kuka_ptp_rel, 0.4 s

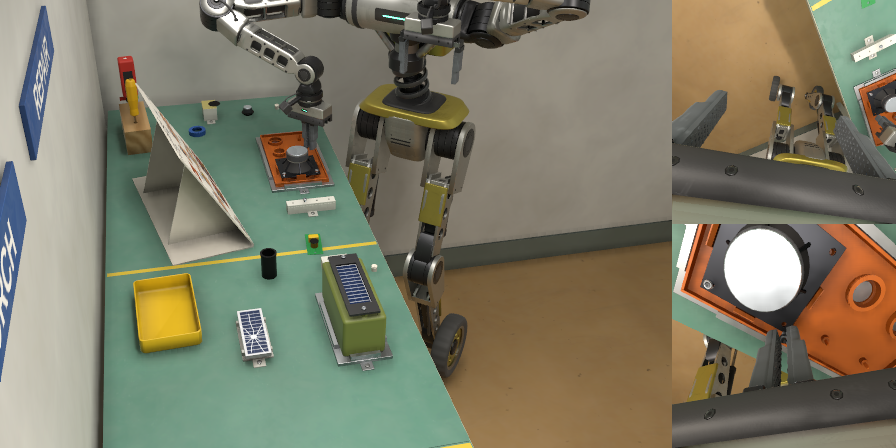R joints 89 51 -126 141 -121 68 -79, 237 -178 64, 0 0 -100, -8 -100 0, 8. L joints 135 48 -105 112 124 -97 61, 356 191 386, 0 0 -100, 0 -100 0, 110. Torso joints 449. Base. Camera 1948 805 1090, -74 -39 -54, -47 88 1

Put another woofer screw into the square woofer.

R: PTP_REL {A1 -0.92, A2 0.18, A3 -0.42, A4 -0.42, A5 -1.79, A6 -0.80, A7 0.14}
R: GRIP(0.0)
